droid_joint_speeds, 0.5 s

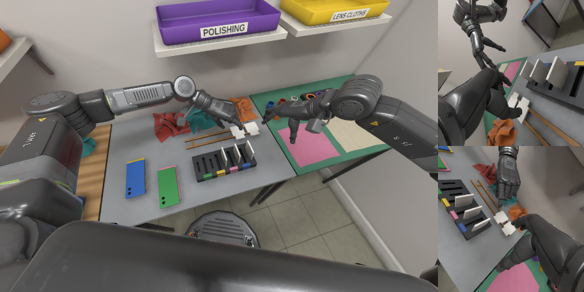R joints 69 55 -62 120 -106 67 -168, 436 -146 154, 0 0 -100, 65 76 0, 96, tips 15 -12 123, 21 106 124, 4 106 125, -13 107 122, -28 104 102. L joints 81 40 -90 94 126 -42 -75, 467 17 109, 16 -35 -92, 23 92 -31, 41, tips 15 -9 125, 15 -84 126, 6 -44 74, -10 -40 66, -22 -40 60. Torso joints 261. Base. Head 8 54. Camera 97 10 556, 52 8 -85, 14 -99 -1

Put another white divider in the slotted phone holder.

[0.00, 0.00, 0.00, 0.00, 0.00, 0.00, 0.00, 0.00, 0.000, 0.000, 0.000, 0.000, 0.000, 0.000, 0.000, 0.000, 0.000, 0.000, 0.000, 0.000, 0.000, 0.000, 0.000, 0.12, -0.22, -0.17, -0.32, 0.03, -0.06, 0.55, 0.58, 0.000, 0.000, 0.000, 0.000, 0.000, 0.000, 0.000, 0.000, 0.000, 0.000, 0.000, 0.000, 0.000, 0.000, 0.000, -0.001, 0.000, 0.000, 0.000, 0.00, 0.00]
